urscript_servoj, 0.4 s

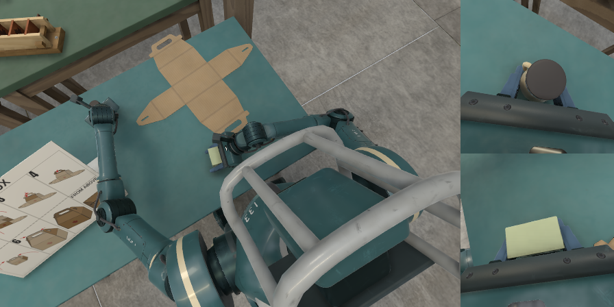R joints 42 25 -68 120 -129 62 0, 339 89 29, 11 71 -69, 98 -18 -2, 60. L joints 57 34 -47 61 -152 61 43, 704 382 30, 62 25 -74, 37 -93 1, 47. Torso joints 310. Base. Camera 124 88 833, 25 -8 -96, -44 -90 -4
servoj([0.7288, 0.4277, -1.1797, 2.0874, -2.2446, 1.0794, 0.0063]) # right
rq_move(116) # right
servoj([0.9905, 0.5935, -0.8158, 1.0582, -2.6463, 1.0707, 0.7448]) # left
rq_move(145) # left
set_torso([0.310])
set_base([0.000, 0.000, 0.0000])

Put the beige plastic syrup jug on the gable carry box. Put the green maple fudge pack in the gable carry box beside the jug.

servoj([0.8091, 0.4233, -1.0936, 2.1181, -2.2079, 1.1754, 0.1114]) # right
rq_move(138) # right
servoj([1.0350, 0.6153, -0.8100, 1.1870, -2.5897, 1.1756, 0.6961]) # left
rq_move(168) # left
